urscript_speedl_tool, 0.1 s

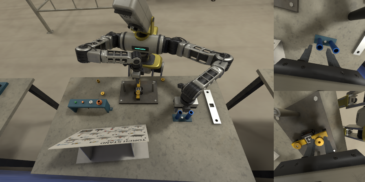R -38 703 547, 0 100 0, 19 0 98, 28. L 209 677 293, 0 100 0, 100 0 -4, 48. Base. Camera 800, -6 84 54, 100 7 0

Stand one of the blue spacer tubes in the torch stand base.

speedl(in_tool([0.001, 0.006, 0.041, 0.00, 0.00, 0.00]), a=5) # right
rq_move(255) # right
speedl(in_tool([-0.004, 0.001, 0.077, 0.00, 0.00, 0.00]), a=5) # left
rq_move(144) # left
set_base([0.000, 0.000, 0.00])
